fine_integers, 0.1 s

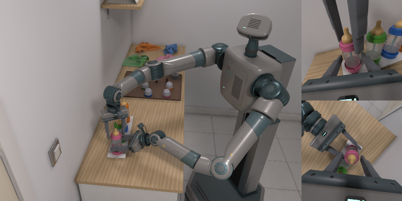R 787 -48 128, 0 -1 -100, 100 -1 0, 72. L 791 -52 57, 71 -56 -42, -61 -79 0, 76. Base. Camera 1009 1047 1111, -29 -77 -57, -94 35 1
78711,-4846,12839,22351,22053,-108,7154,79090,-5193,5748,22621,-7758,14371,7648,0,0,0

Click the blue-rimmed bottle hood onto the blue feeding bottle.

78691,-4816,14418,22354,22054,-113,7154,78979,-5072,5723,22620,-7757,14372,7648,10,-21,-4
